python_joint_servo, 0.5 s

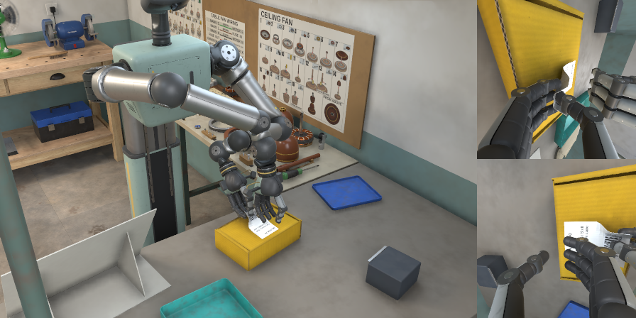R joints 104 -6 -123 77 -57 9 -11, 592 66 946, 21 2 -98, -97 -10 -21, 23, tips 0 -21 145, 23 20 146, 0 19 147, -23 20 146. L joints 34 27 -65 122 -69 -92 -43, 487 52 909, 74 -1 -67, 67 0 74, 0, tips 0 6 144, 23 -2 144, 0 -7 148, -23 -2 144. Torso joints 788. Base. Camera 1515 -747 1834, -70 52 -48, 59 80 0
right.servo_j([1.816, -0.109, -2.144, 1.336, -0.994, 0.156, -0.185])
right.gripper.move(0.023)
right.move_thumb(0.000, -0.021, 0.145)
right.move_index(0.023, 0.020, 0.146)
right.move_middle(0.000, 0.019, 0.147)
right.move_ring(-0.023, 0.020, 0.146)
left.servo_j([0.598, 0.475, -1.138, 2.122, -1.200, -1.602, -0.758])
left.gripper.move(0.000)
left.move_thumb(0.000, 0.006, 0.144)
left.move_index(0.023, -0.002, 0.144)
left.move_middle(0.000, -0.007, 0.148)
left.move_ring(-0.023, -0.002, 0.144)
torso.move(0.788)
base.move(0.000, 0.000, 0.000)

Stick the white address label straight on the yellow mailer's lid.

right.move_thumb(0.000, -0.022, 0.145)
right.move_index(0.023, 0.019, 0.146)
right.move_middle(0.000, 0.020, 0.147)
left.servo_j([0.608, 0.474, -1.149, 2.116, -1.201, -1.597, -0.747])
left.move_thumb(0.000, 0.001, 0.142)
left.move_middle(0.000, 0.008, 0.140)
left.move_ring(-0.023, -0.002, 0.145)
